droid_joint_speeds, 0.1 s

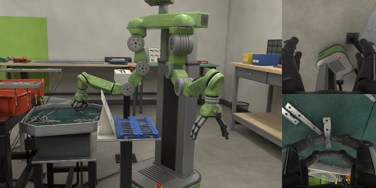R joints 41 -17 38 85 128 114 96, 346 -514 29, 1 -34 -94, 100 4 0, 6, tips 18 -13 131, 18 9 131, -18 6 129, -18 -6 130. L joints 64 -26 78 59 58 -145 140, 245 540 114, 0 0 -100, 83 -56 0, 126, tips 18 74 147, 18 -74 147, -18 -74 147, -18 74 147. Torso joints 533. Base. Camera 1234 1228 514, -63 -75 -18, -77 64 2

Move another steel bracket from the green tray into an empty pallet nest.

[0.00, 0.00, 0.00, 0.00, 0.00, 0.00, 0.00, 1.00, 0.000, 0.000, 0.000, 0.000, 0.000, 0.000, 0.000, 0.000, 0.000, 0.000, 0.000, 0.000, 0.00, 0.00, 0.00, 0.00, 0.00, 0.00, 0.00, 0.00, 0.000, 0.000, 0.000, 0.000, 0.000, 0.000, 0.000, 0.000, 0.000, 0.000, 0.000, 0.000, 0.000, 0.000, 0.000, 0.00]
